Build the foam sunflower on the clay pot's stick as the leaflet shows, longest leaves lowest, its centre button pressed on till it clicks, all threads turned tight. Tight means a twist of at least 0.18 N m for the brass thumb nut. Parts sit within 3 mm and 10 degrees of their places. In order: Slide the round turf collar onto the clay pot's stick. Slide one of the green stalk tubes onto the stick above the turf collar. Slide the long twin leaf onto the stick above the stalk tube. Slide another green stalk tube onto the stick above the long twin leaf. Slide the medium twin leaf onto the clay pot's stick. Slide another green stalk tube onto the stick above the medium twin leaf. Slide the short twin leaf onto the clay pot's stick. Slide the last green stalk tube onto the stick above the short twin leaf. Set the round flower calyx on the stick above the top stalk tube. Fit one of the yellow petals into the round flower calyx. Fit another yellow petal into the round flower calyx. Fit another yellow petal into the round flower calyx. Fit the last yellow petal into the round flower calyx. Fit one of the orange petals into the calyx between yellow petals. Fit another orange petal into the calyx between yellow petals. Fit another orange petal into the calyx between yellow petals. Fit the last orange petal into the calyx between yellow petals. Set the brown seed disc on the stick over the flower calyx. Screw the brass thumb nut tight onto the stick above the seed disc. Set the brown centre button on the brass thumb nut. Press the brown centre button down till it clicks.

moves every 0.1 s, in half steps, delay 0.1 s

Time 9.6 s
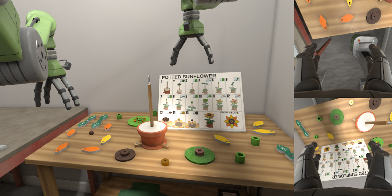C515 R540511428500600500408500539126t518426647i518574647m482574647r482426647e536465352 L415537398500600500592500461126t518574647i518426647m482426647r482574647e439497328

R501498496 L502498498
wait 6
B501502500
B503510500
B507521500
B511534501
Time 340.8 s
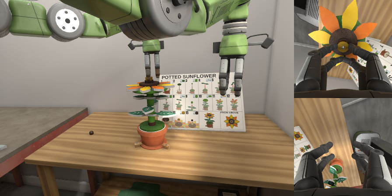C515 R557530378500600500452500412049t518467647i518532647m482532646r482468647e500482327 L502524429500600500513500599022t518518646i518481646m482495641r482505641e438476386

L486496485500610500500
L485496486500610500500
L482498490500610500500
L482498492500608500500
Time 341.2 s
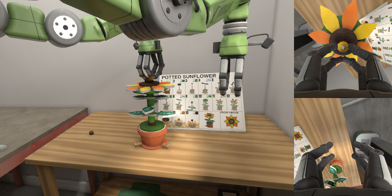C515 R557530378500600500452500412049t518467647i518532647m482532646r482468647e500482327 L500524426500600500579500561022t518519646i518481646m482495641r482505641e437480385

L479496496500610500500
L480496498500602500500
L486498499500566500500
L493498500500526500500
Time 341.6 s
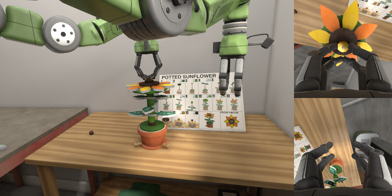C515 R557530378500600500452500412049t518467647i518532647m482532646r482468647e500482327 L497524425500600500599500489022t519519646i518481646m482495641r482505641e435484384

hold
L496496498500500500500
hold
hold
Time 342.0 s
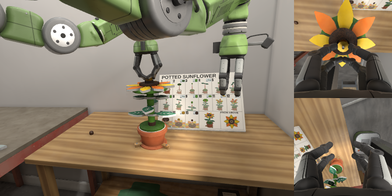C515 R557530378500600500452500412049t518467647i518532647m482532646r482468647e500482327 L496524425500600500597500478022t519519646i518481646m482495641r482505641e435485384

L496496498500498500500t500482493i500525490m500512494r500488494
L497498499500488500500t500494498i500509497m500504498r500496498
L503498498500452500500t500501500i500499500m500499500r500501500
L511498498500410500500t500501500i500499500m500499500r500501500e511490503
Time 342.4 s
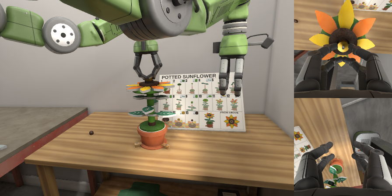C515 R557529378500600500452500412049t518467647i518532647m482532646r482468647e500482327 L496524425500600499599500484023t518520646i518481646m482494642r482506641e435484384

L513498502500388500500t500501500i500498500m500499500r500501500
L513498506500384500500t500501500i500498500m500498500r500502500
L512498509501384502500t500505499i500495499m500492501r500508501
L511500510500384500500t500506499i500495500m500487503r500513503
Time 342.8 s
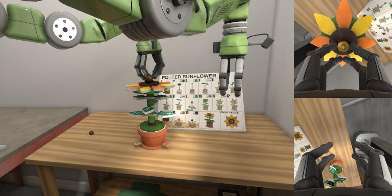C515 R557529378500600500452500412049t518467647i518532647m482532646r482468647e501482327 L500524426500600499582500558028t518522647i518478646m482492642r482508641e437481385

L507498512502384499500t500504500i500497500m500486504r500514504
L502498515502384499500t500500501m500489504r500511504
L498498517500384500500
L496498516500386500500r500504501
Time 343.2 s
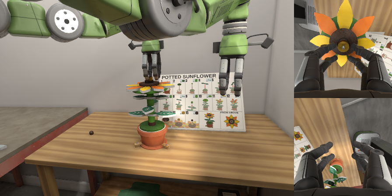C515 R557529378500600500452500412049t518467647i518532647m482532646r482468647e501482327 L501524429500600500512500599036t518527647i518474646m482477646r482523646e438476386

L493498516500386500500m500498500
L490498515500384500500e498486508
L487498513500384500500
L484498509500384500500
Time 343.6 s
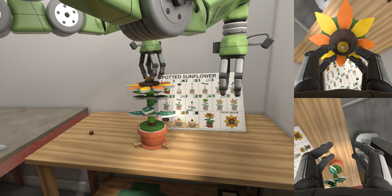C515 R557530378500600500452500412049t518467647i518532647m482532646r482468647e501482327 L500524432500600500436500577036t518526647i518474646m482474647r482526646e438472388

L481498507500384500500
L480498505500390500500
L487498501500430500500
L494498501500472500500
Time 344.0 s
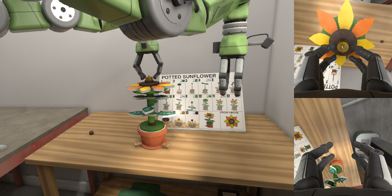C515 R557529378500600500452500412049t518467647i518532647m482532646r482468647e501482327 L497523434500600500400500510036t518526647i518474646m482474647r482526646e436468388

hold
L497500499
Lt500497500i500502500m500503500r500498500
L496498498502502499500t500491500i500507500m500508500r500492500
L499498498502504499500t500497500i500505501m500505500r500495500
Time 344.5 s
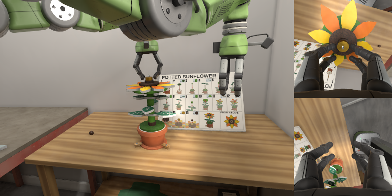C515 R557530378500600500452500412049t518467647i518532647m482532646r482468647e501482327 L497524434500600499400500504035t518525647i518474646m482475647r482525646e436467388

L499498498500506500500t500493498i500509498m500510497r500491498
L499498498500512500500t500486494i500519492m500519492r500481492
L505500497500550500500t500478490i500530486m500529486r500471486
L510498494500592500500t500478490i500530485
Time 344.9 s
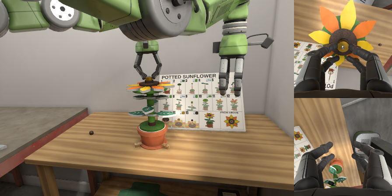C515 R557529378500600500452500412049t518467647i518532647m482532646r482468647e501482327 L498524434500600500400500509023t518519646i518480646m482487644r482514644e436468388

L513498490500616500500t500477490i500531485m500516492r500484492
L511498487500620500500
L509496483500620500500
L506498483500620500500
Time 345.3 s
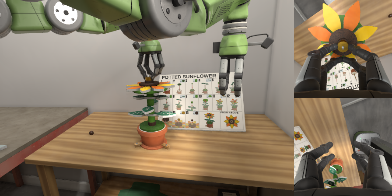C515 R557530378500600500452500412049t518467647i518532647m482532646r482468647e500482327 L500524433500600500432500573021t519518646i518481645m482495641r482506641e438470388

L502498480499620498500
L498496480499620498500
L493498481500620500500
L491498480500618500500
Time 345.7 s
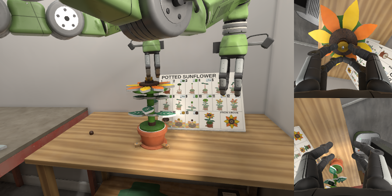C515 R557529378500600500452500412049t518467647i518532647m482532646r482468647e500482327 L502524429500600500510500599021t519518646i518481645m482495641r482506641e438474386

L489498485500596500500
L489498490500574500500
L489498493500562500500
L489498493500560500500
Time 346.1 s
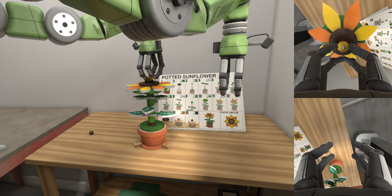C515 R557530378500600500452500412049t518467647i518532647m482532646r482468647e500482327 L500524426500600500571500570022t520518646i518481646m482495641r482506641e437478385

L488498495500560500500
L490498494500556500500
Re501498502 L495498491500536500500e503518501
L498498489500516500500i501529486
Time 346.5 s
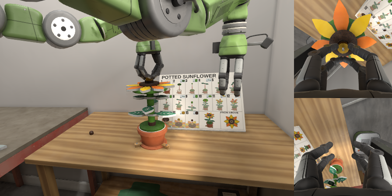C515 R557530378500600500452500412049t518467647i518532647m482532646r482468647e500482327 L498524426500600500593500536019t520518646i518482645m482495641r482506641e436481384

hold
Lt498478490i501528487
L501498490499504498500i501528487
L497498490499524498500i502528487
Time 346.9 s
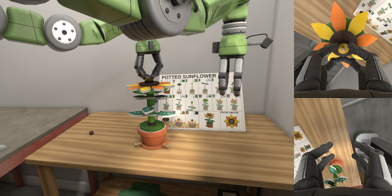C515 R557529378500600500452500412049t518467647i518532647m482532646r482468647e500482327 L498524426500600501596500529019t520518646i518483645m482495641r482506641e436483384

L493498488498544501500i502529486
L493498488498556501500i502528487
L492498486500556500500i502528487
L494498482499538498500
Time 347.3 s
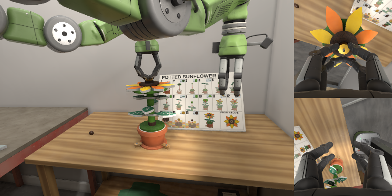C515 R557530378500600500452500412049t518467647i518532647m482532646r482468647e500482327 L497524427500600501600500505016t521517646i518485645m482495641r482506641e436484384

hold
hold
hold
L500498479t498484493i500519491m500512494r500488494
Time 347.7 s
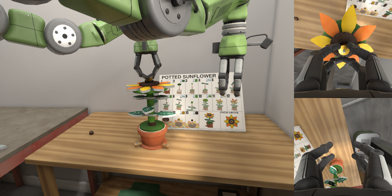C515 R557530378500600500452500412049t518467647i518532647m482532646r482468647e500482327 L496524428500600501599500489014t521516646i518487645m482495641r482506641e435485384

L501498478498490501500t499495498i500507497m500504498r500496498
L507498480498448501500t500501500i500499500m500499500r500501500
L515498482499404498500t499501500i500499500m500499500r500501500
Re506508506 L519498489499380498500t499501500i500499500m500499500r500501500
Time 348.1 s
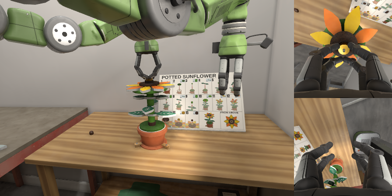C515 R557529378500600500452500412049t518467647i518532647m482532646r482468647e500482327 L497524427500600500599500512020t522519646i518483645m482493641r482507641e435484384

L518500499499382498500t499500499i500501499m500498500r500502500
L511500503500422500500t499503499i500497499m500492501r500508501
L504500502500468500500t498504499i500494500m500487503r500513503
Lt498505500i500492501m500486504r500513504
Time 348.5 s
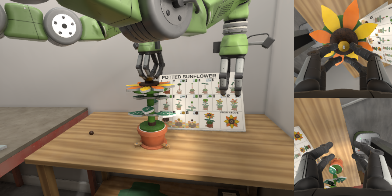C515 R557529377500600500452500412049t518467647i518532647m482532646r482468647e501483327 L500524426500600500571500570027t521523646i518480645m482489642r482512642e437479385

Lt498502500i500495501m500489503r500510503
Lm500493502r500507502
hold
Lm500498501
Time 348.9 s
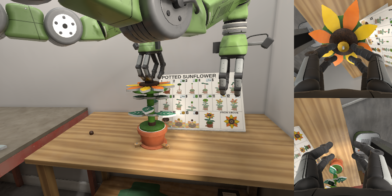C515 R557529378500600500452500412049t518467647i518532647m482532646r482468647e501483327 L500524426500600500571500571036t519526646i518474646m482476646r482524646e437479385

Lr500501501
L497498499
hold
hold
Lt500499501i500502501m500502500r500497500
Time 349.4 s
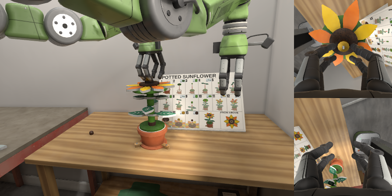C515 R557530378500600500452500412049t518467647i518532647m482532646r482468647e501483327 L500524426500600500571500571036t519526646i518474646m482474646r482526647e437479385

L496498498500502500500t500493501i500507501m500508501r500491500
L496498498500504500500t500489500i500511500m500510500r500495500
L496498498500510500500t500494500i500506500m500505500r500494500
L494500497500532500500t500498499m500502499r500498499
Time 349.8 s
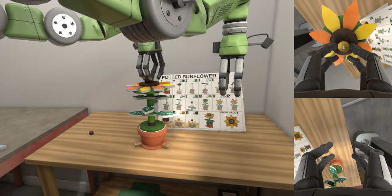C515 R557529378500600500452500412049t518467647i518532647m482532646r482468647e501483327 L500523426500600500572500569025t519521647i518480647m482482647r482520647e437479385

L490500494500558500500t500490496i500513495m500512495r500487495
L486500492500570500500t500482492i500526488m500523489r500477489
L487498494499570498500t499475489i500534482m500529485r500471485
L491498493499546498500i500531484m500520490r500480490
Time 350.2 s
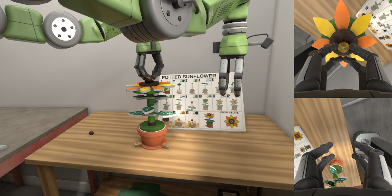C515 R557530378500600500452500412049t518467647i518532647m482532646r482468647e501483327 L498524426500600500593500536022t520521647i518482646m482495641r482506641e436481384

Li500530485m500517491r500483491
hold
hold
L499498494500498500500t500482492i500523490m500513493r500487493
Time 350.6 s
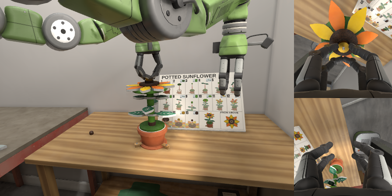C515 R557529378500600500452500412049t518467647i518532647m482532646r482468647e501483327 L498524426500600500597500523021t519520647i518483646m482495642r482506641e435482384

L500498496500490500500t500494498i500508497m500505498r500495498
L505498497500458500500t500501500i500499500m500499500r500501500
Re502498503 L509498499500422500500t500501500i500499500m500499500r500501500e510490506
L511498503500402500500t500501500i500499500m500499500r500501500e511486507
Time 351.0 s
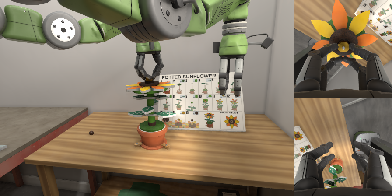C515 R557529378500600500452500412049t518467647i518532647m482532646r482468647e501483327 L499524425500600500591500541026t519522647i518480646m482494642r482507642e436481384

L510498508500404500500t500501500i500499500m500498500r500502500e510486508
L504498507500438500500t500504500i500495500m500492501r500508501e507490508
Lt500505500i500494500m500486503r500513503e503496505
Lt500503499i500496500m500486503r500514503
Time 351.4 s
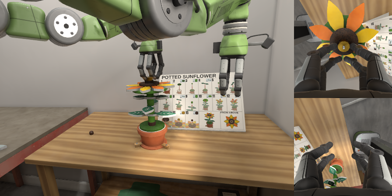C515 R557530377500600500452500412049t518467647i518532647m482532646r482468647e501482327 L501524427500600500557500582032t519526647i518477646m482489643r482512643e438479385

Lt500499500m500489503r500511503
Lt499496500i500502500m500499502r500500502
Lt499491500i500508500r500498501
L499498498502504499500t500489500i500510501m500504501r500496501
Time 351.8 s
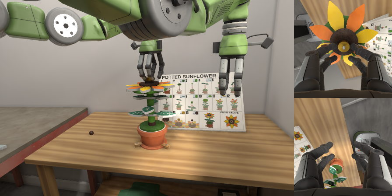C515 R557529378500600500452500412049t518467647i518532647m482532646r482468647e500482327 L501524427500600500557500582033t519525647i518476646m482478646r482522646e438479385

L499498498501506497500t500498500i500504500m500505500r500495500
L496498498499510498500t500501499i500500499m500505500r500495500
L492500495500532500500t500493498i500509497m500507498r500494498
L490498492500556500500t500483494i500521492m500517492r500483492
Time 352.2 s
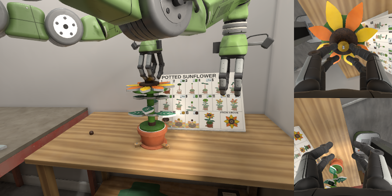C515 R557530378500600500452500412049t518467647i518532647m482532646r482468647e501482327 L501523427501600500562500578026t518522647i518480647m482484647r482517647e437479385

L488498491500570500500t500476490i500531485m500526486r500474486
L489500493500568500500t499474488i500534483m500524486r500476487
L492498495500544500500m500517491r500483491
L498498492500520500500i500532484
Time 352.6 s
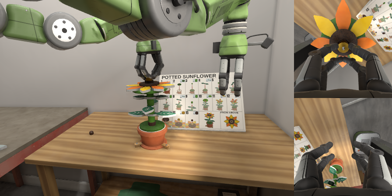C515 R557530378500600500452500412049t518467647i518532647m482532646r482468647e501482327 L499524426500600500590500543021t520519647i518482646m482495641r482505641e436482384

Lt499476489
hold
L499498491500504500500
L497498490499522498500
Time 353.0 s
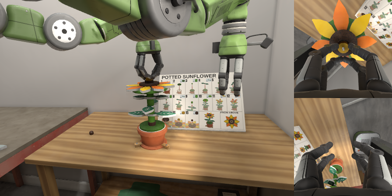C515 R557529378500600500452500412049t518467647i518532647m482532646r482468647e500482327 L498524426500600501592500539020t520519646i518483646m482495641r482505641e436482384

L494498490499544498500
L491498489500556500500
L493498488500556500500
L495498487498538501500t497476489i501531485
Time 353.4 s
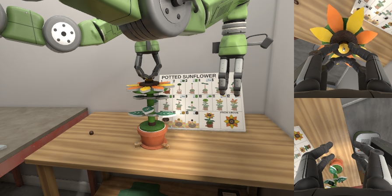C515 R557530378500600500452500412049t518467647i518532647m482532646r482468647e500482327 L497524426500600501599500511019t521519646i518483646m482495641r482505641e435483384

hold
hold
hold
L501498481499500498500t499488496i500515494m500509496r500492496
